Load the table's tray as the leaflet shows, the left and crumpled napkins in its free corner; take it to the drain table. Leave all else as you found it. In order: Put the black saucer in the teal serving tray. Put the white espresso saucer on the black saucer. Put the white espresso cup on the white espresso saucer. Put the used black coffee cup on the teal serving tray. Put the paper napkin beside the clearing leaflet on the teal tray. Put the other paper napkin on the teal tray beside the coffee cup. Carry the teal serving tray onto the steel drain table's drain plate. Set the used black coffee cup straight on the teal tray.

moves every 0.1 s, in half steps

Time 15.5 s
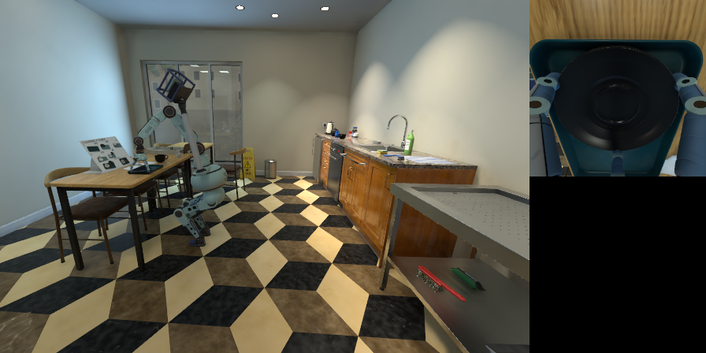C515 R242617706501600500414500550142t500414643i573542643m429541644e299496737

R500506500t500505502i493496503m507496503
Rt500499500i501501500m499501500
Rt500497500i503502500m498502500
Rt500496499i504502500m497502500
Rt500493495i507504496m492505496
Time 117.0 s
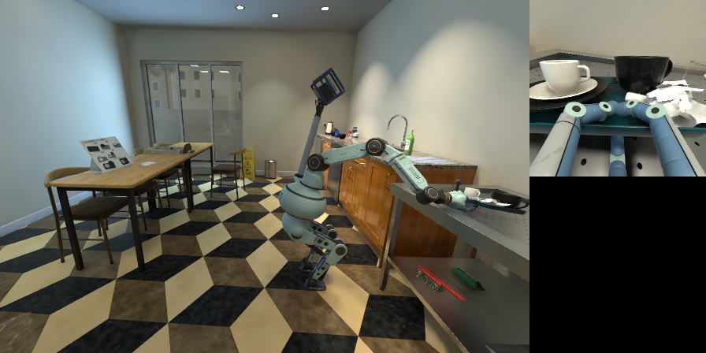C515 R769598509599512498494538408000t500494640i503503639m489506643e662538564

R500510500493500514500
R501514502490498522500
R503516503491496529500
R503516500499500530500
R500514497511504528500
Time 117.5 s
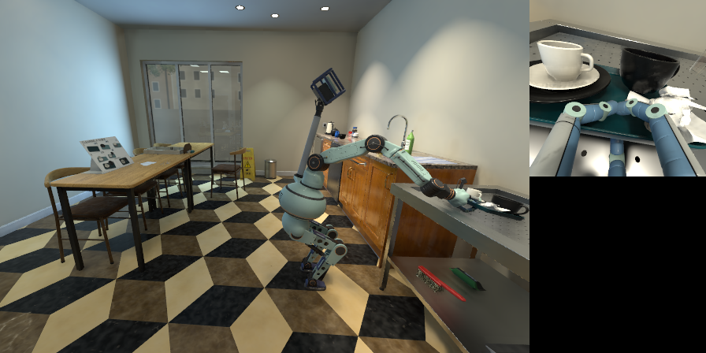C515 R770601510593536499486532406000t500493641i503502639m489504643e661534567

R502510496520508523500
R502508496526512515500
R502506496529516509500
R502508496526516509500t500516489
R502506496526516506500t500511494i485492490m522489484
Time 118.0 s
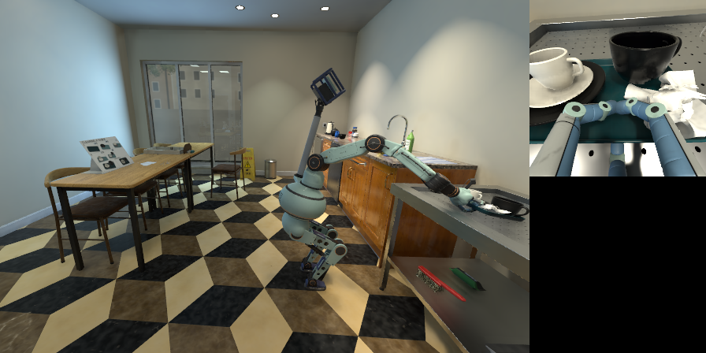C515 R770603509588548498473548417000t500493641i504501639m489505644e662534567

R502502496527516501500t500497501i501502501m505498496
R503498495523514496500t500487505i513509507m493505502
R505494496518510493500t500486504i517512507m490506502
R505492496509506492500t500486504i521515507m485507503
R504492499501502492500i510507503m487506502
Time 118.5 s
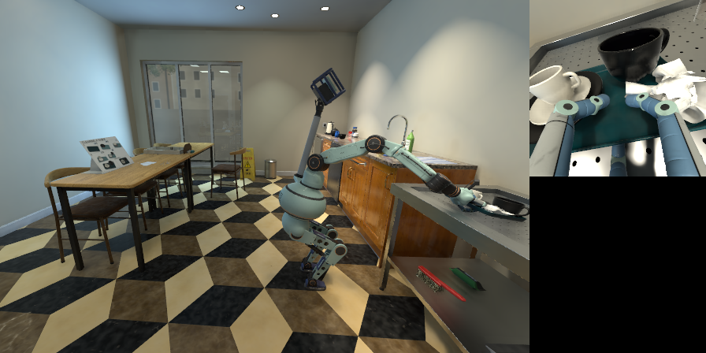C515 R771601507589545498466563430030t500477646i521513647m483512646e662535567

R504494499495498491500t500492501i508504501m483507501
R504494502492496491500t500495500i503501500m485506500
R504496502488494492500t500492499i506503499m481508499
R503496503486494493500t500496499i503502499m484506499
R503498503485494492500t500492500i507504500m480509499
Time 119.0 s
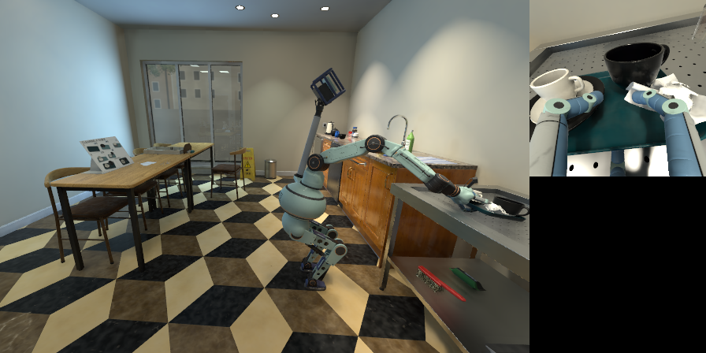C515 R772598508592539497473558423049t500467646i528516646m471516645e661534567

R501498504485492492500m481509499
R501500504485492492500t500491500i508505500m479511499
R501500504483494493500t500494500m480510499
R500502503488496495500t500492500i507504500m478513499
R500504503492496497500t500494500i505503500m480513498
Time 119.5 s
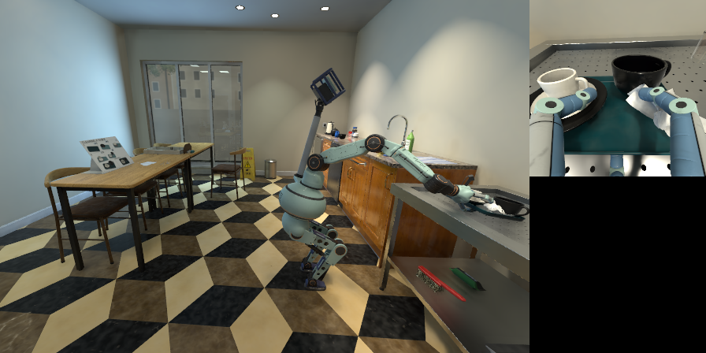C515 R772596509594534498481549415072t500457647i537522647m460521646e661534567

R500504500495498497500t500492500i507504500m478515497
R502502499m479514497
R500502497t500493500i507504500m477516496
R500502497499500498500t500495500m479515496
R500502497t500492500i507504500m477516495
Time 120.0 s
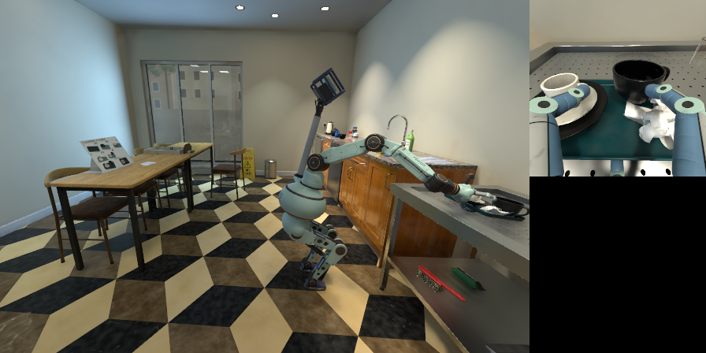C515 R773594509595532498482548414093t500447646i546526647m449528646e661533568

R500502497
R500500497499500498500t500492500i507504500m478516493
R500500497i506503500
R499498498500498497500t500492500i507504500m479515492
R499498498t500496500m481514494
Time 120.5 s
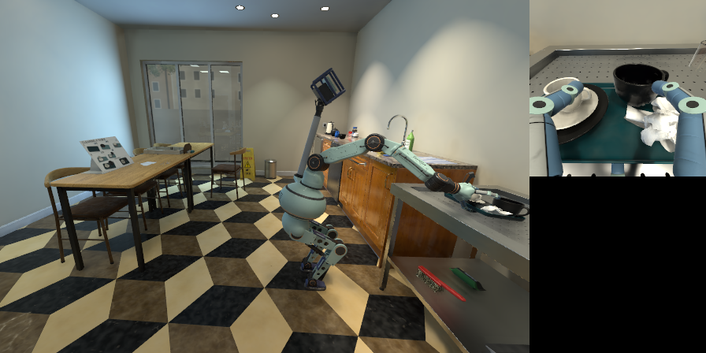C515 R774592509595530498483549414115t500436647i555532647m440535645e661533568

R500498497499500498500t500492500i507504500m478515493
R500496497t500496500i504502500m481513494
R495496497498500504500t500492500i507504500m479514492
R487498498498500507500t500496500i504502500m482512492
R486498499499500511500t500493500i506504500m480513491
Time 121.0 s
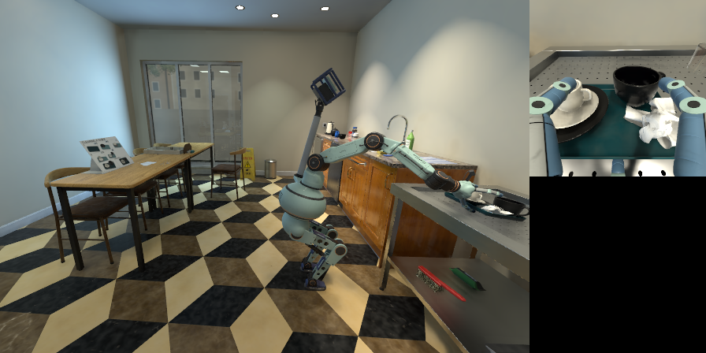C515 R772589509595532498482548414133t500427647i563536647m432540645e660531568

R486500499500500513500
R483500499500500513500t500495500i504503500m482511492
R480502499499500511500m484509492
R477504501498500510500m485508492
R474506501500500506500m487507493
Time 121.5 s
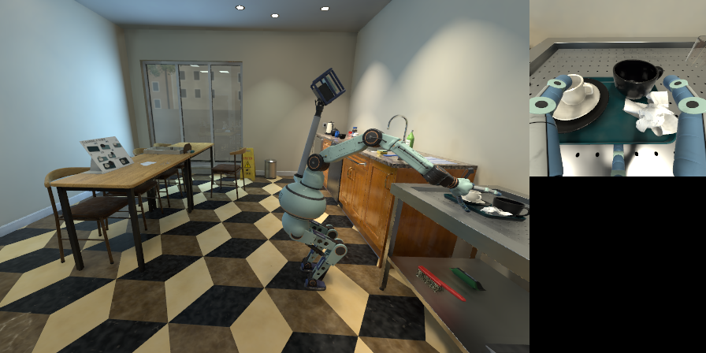C515 R768588509592540497478546414142t500422647i567539647m427544645e658526569

R474506501m488506493
R479508500m489505494
R482508500m490504494
R482506500m490504494
R482506500m491504494
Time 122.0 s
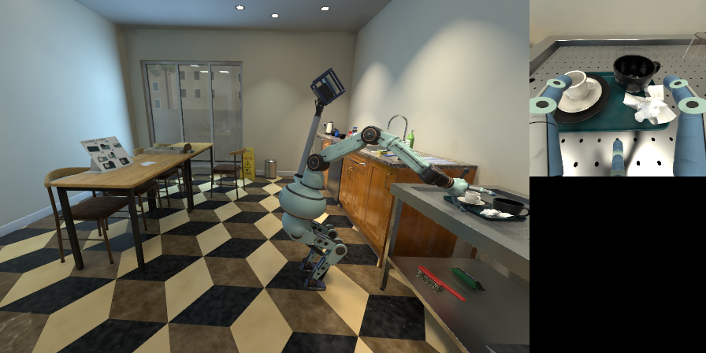C515 R762589509592540498477546414142t500422647i567539647m428542645e656523570

R482504500m491504495
R482500500m492503496
R480494501m493503496
R477484501m495503497
R474472501m498502498
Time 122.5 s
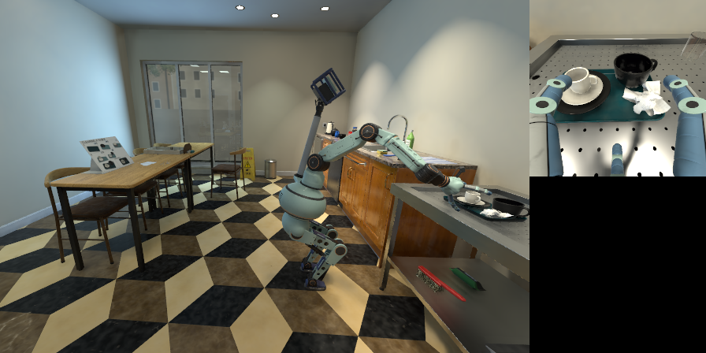C515 R757587509591540497477546414142t500422647i567539647m423544642e653519571

R469458501m506497503
R459450501500498503500m509496504
R446444502500498506500m508496504
R433440502501500507500
R428438502501500507500m503498501
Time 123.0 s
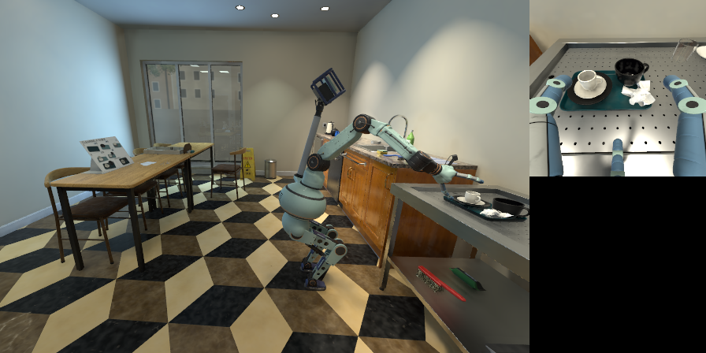C515 R745574509590543498476545414141t500422647i567539647m431540646e645507576

R426438503501500510500
R430442502501500510500
R439450503499500508500
R456466501
R473478499501498504500
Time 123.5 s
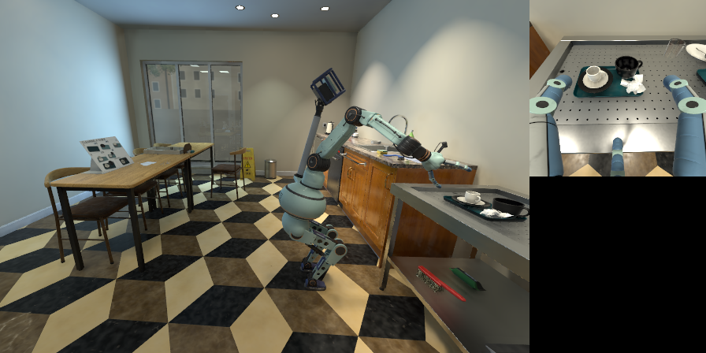C515 R727560510587549497473544414140t500422647i567539647m433539646e635497584

R489488499
R497496500
hold
hold
hold
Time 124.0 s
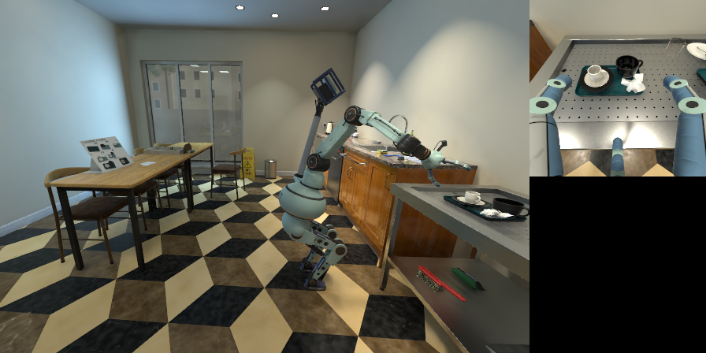C515 R726558510587550498473544414140t500422647i567539647m433539646e634496584

hold
hold
R500502500
hold
hold
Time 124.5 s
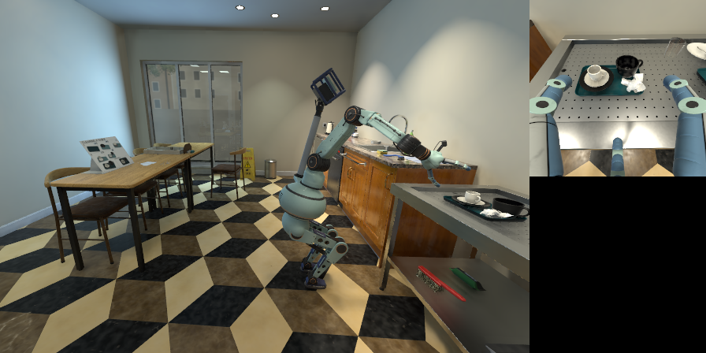C515 R726559510587550498473544414140t500422647i567539647m433539646e634497584

hold
B500499500
B502495500
B504490500
R503502497 B506484500
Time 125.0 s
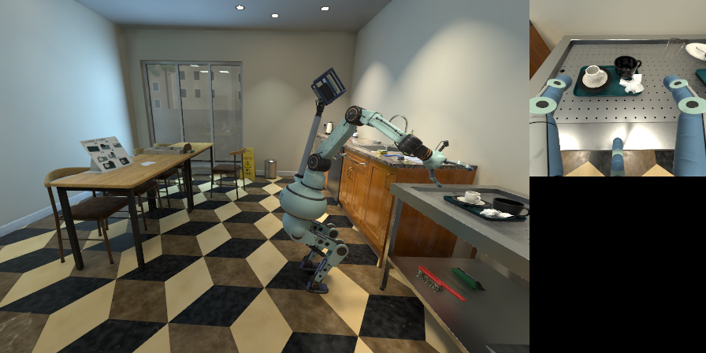C515 R727559507587550498473544414140t500422647i567539647m433539646e635497582

B508479500
B510474500
B511471500
B512468499
B513466499
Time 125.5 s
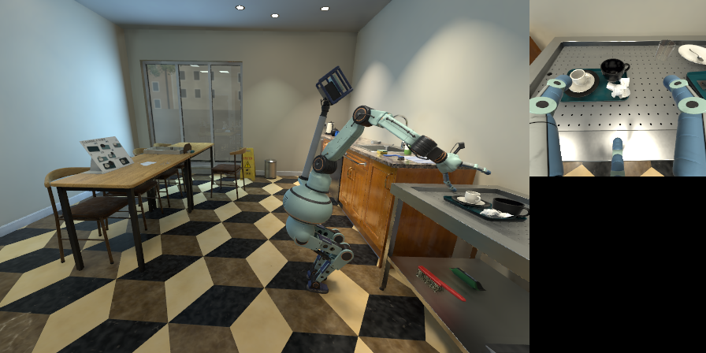C515 R733559492587550498473544414140t500422647i567539647m433539646e641497568

B513464500
B514463500
B514464500
B513465500
B512467500
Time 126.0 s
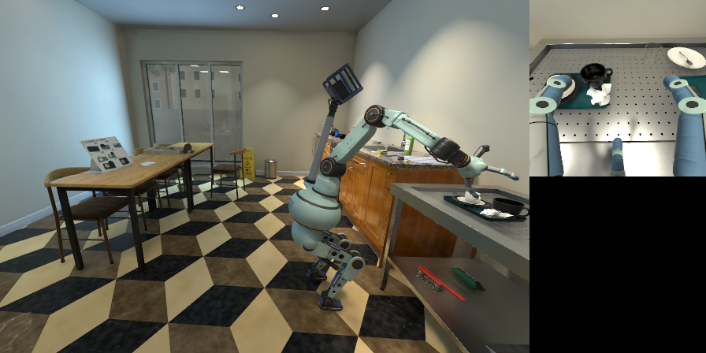C515 R741559472587550498473544414140t500422647i567539647m433539646e648497548

B511469499
B510472499
B509477500
B508482500
B506486500
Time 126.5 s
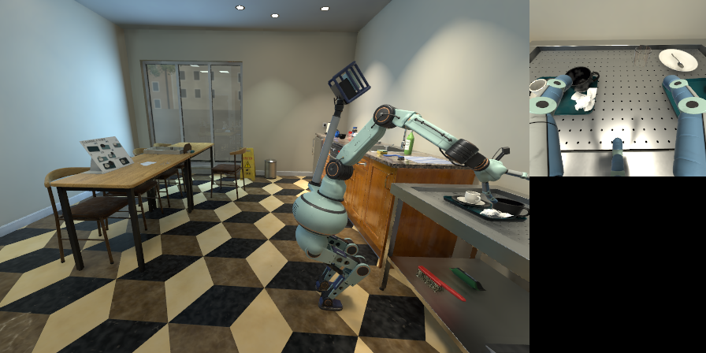C515 R745559460587550498473544414140t500422647i567539647m433539646e654497534

B503491500
hold
hold
hold
hold
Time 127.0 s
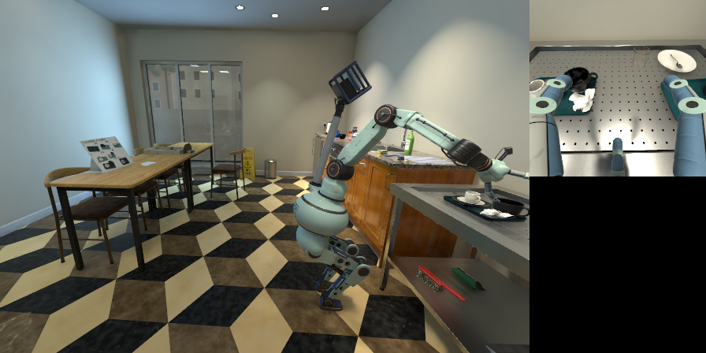C515 R746559458587550498473544414140t500422647i567539647m433539646e655497532

hold
hold
R501500502t500501500m502499500
R511498509503504503500t500505500i497498500m504498500
R524496522505508509500
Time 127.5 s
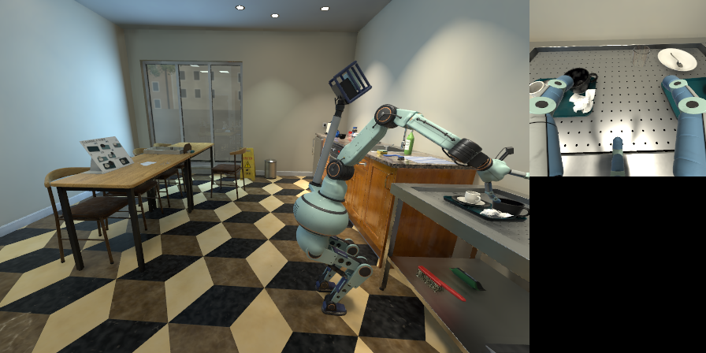C515 R748558459586551497470545416135t500425647i566538647m436537647e655496533

R540494537509512516500i497498500
R553490546513518521500t500502501i497498501m505497501
R561490553514522522500t500511502i485491503m517490503
R565490557512524524500t500502501i495497501m505497502
R565492557512524524500t500510501i486492502m513493502
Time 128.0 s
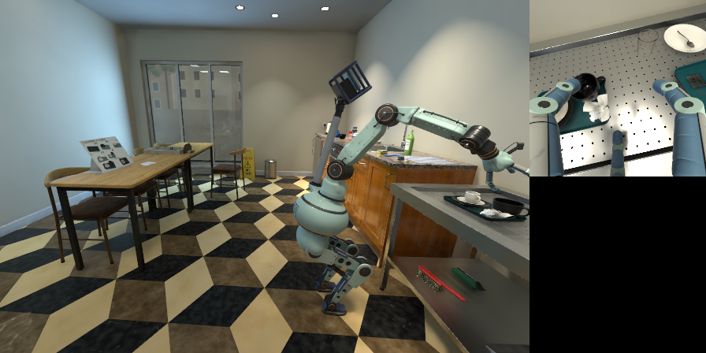C515 R763557473573568490447545428113t500432648i556532649m446531649e659495541

R567494559511526522500t500494498i508504497m490506498
R565500557511528522500
R567506559510528521500
R565528557509528519500
R563548554506528519500
